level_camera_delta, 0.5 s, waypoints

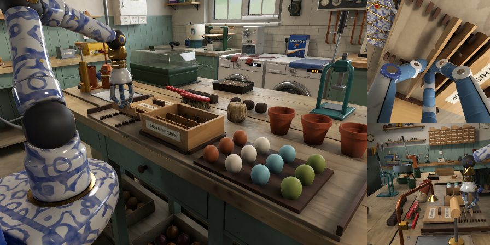R -247 313 1007, 2 100 0, 68 -1 73, 0, tips 0 -11 146, 5 4 146, -6 4 145. Base. Camera 386, -1 36 93, 100 2 0

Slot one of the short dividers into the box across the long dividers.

R585445436485431490499t500513493i486491490m514491490 B500500500
